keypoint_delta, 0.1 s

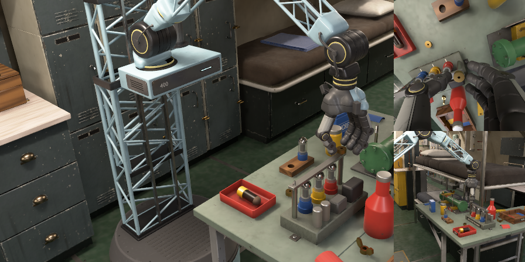R 342 657 1144, 1 100 0, 96 -1 29, 33, tips 0 -29 176, 30 26 178, 0 27 178, -30 26 178. Camera 826, -4 45 89, 100 9 0

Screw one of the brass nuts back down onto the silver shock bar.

R501500499507499479492499524t500500500i500500500m500499500r500500500
